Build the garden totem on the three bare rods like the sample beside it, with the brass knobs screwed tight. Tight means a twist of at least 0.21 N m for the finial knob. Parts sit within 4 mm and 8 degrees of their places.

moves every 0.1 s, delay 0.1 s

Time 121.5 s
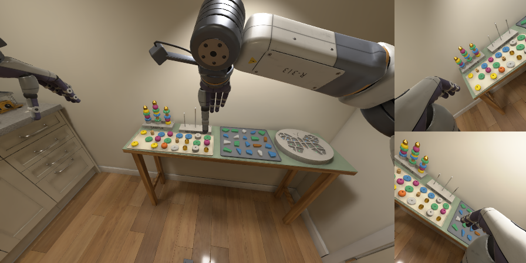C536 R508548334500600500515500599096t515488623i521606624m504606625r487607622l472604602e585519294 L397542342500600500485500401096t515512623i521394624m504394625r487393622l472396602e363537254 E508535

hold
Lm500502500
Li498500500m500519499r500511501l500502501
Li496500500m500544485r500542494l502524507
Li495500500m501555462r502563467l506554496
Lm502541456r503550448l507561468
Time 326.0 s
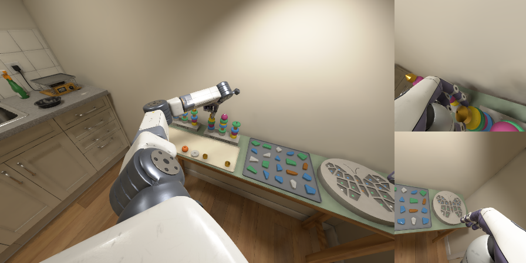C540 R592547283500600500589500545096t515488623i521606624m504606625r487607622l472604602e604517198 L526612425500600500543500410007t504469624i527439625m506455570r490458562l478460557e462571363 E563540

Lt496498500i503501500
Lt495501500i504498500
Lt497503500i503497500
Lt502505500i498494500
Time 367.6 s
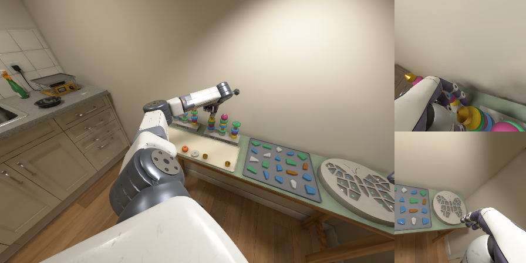C540 R592547283500600500589500545096t515488623i521606624m504606625r487607622l472604602e604517198 L525613425500600500543500410016t506475624i524432625m506455570r490458562l478460557e462571363 E563540

Lt503500500i497499500m500501504r500500502l500500501
Lt503500500i497499500m500501504l501501503
Lm500501503
L500500498r500501501
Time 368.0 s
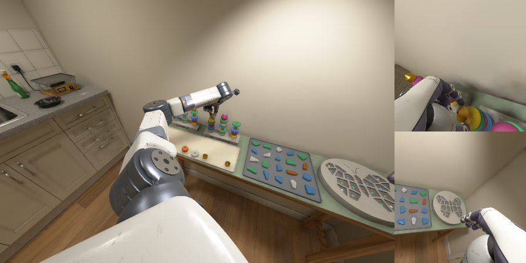C540 R592547283500600500589500545096t515488623i521606624m504606625r487607622l472604602e604517198 L525613425500600500543500410018t512476625i517430625m506456573r490458563l478460558e462571363 E563540

L501501496r500501501
hold
Lr500501501
hold
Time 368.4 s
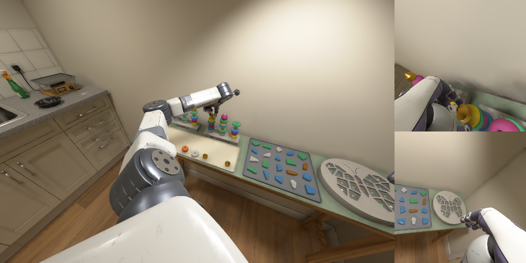C540 R592547283500600500589500545096t515488623i521606624m504606625r487607622l472604602e604517198 L526613424500600500543500410019t515477624i515429625m506457574r490459565l479461559e462571363 E563540

L500500500r500501501
hold
Lt501495500i500505500
hold
Lt500495500i500501500
Lt500495500i500499500
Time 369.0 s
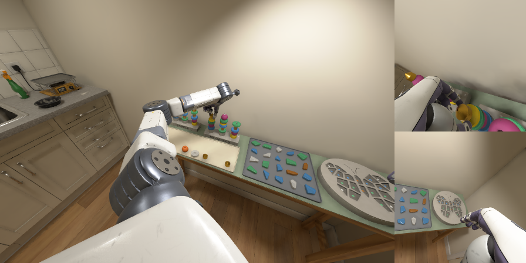C540 R592547283500600500589500545096t515488623i521606624m504606625r487607622l472604602e604517197 L526613424500600500543500410014t515473624i515431626m506457574r490460566l479461560e462571362 E563540

Lt499500500i500502500
Lt501486496i502518496m500500499r500500499l500500499
Lt503475491i504529490m500500497r500500497l500500497
Lt502480493i503524492
L500500499500503500500t503478492i504524491m500500497r500500497l501500497
L500499499500509500500t503477492i504525491m500500497r500500497l501499498
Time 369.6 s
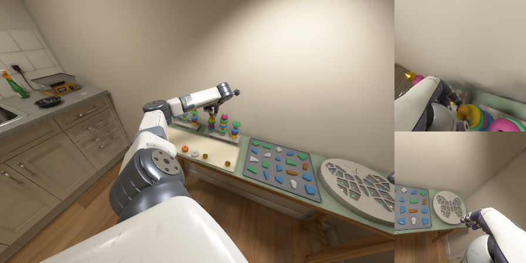C540 R592547283500600500589500545096t515488623i521606624m504606625r487607622l472604602e604517197 L526613424500600500543500410010t515470624i515433625m506457572r490460563l479461557e462571362 E563540

L500499499500514500500m500500497r500500497l501499498
L500499500500516500500t503473490i505529489m500500497r500500497l500500498
L501499500500516500500t502469487i506533486m500500497r500500497l500500498
L501499500500516499500t501465484i506537483m500500497l500500498
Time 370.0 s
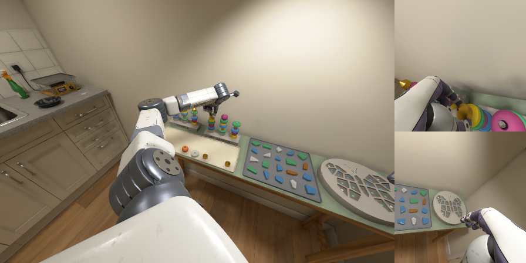C540 R592547283500600500589500545096t515488623i521606624m504606625r487607622l472604602e604517197 L525613423500600500528500404010t517470624i515433625m506456568r491460560l479460554e458568362 E563540

L502500500500517499500t502461481i506541479m500500497r500499498l500499498
L502499500500517499500t502458477i508544475
L502499500500515500500m500499498l500499499
L502499500500511500500r499499499l500499499
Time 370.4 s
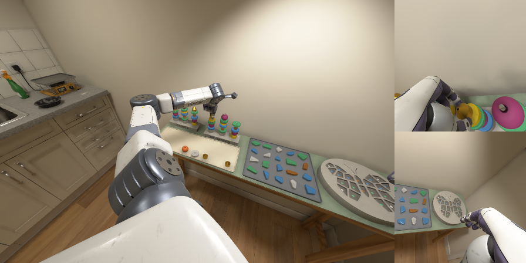C540 R592547283500600500589500545096t515488623i521606624m504606625r487607622l472604602e604517198 L525613424500600500507500400009t519469624i515433625m506456564r491460557l479459552e452564361 E563540

L502499500500508499500t501459478m500499499
L502499500500507499500
L502499500500506499500t500460478i509546475r500498499
L502499500500506500500
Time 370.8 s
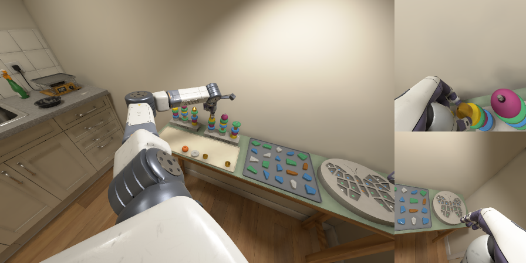C540 R592547283500600500589500545096t515488623i521606624m504606625r487607622l472604602e604517197 L525613423500600500495500400009t519468624i515432625m506455563r490459557l478458551e449561360 E563540

L502499500499506500500
L502499500499506499500
L502499500500506499500
L502499500500507499500
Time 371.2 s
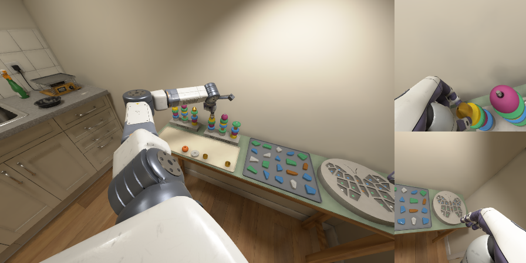C540 R592547283500600500589500545096t515488623i521606624m504606625r487607622l472604602e604517197 L525613423500600500488500401009t519468624i515432625m506455563r490457556l478458551e448559360 E563540

L502499500500507500500t498460478i509546474
L502499500500506500500
L503498500500506500500
L502498500499506499500
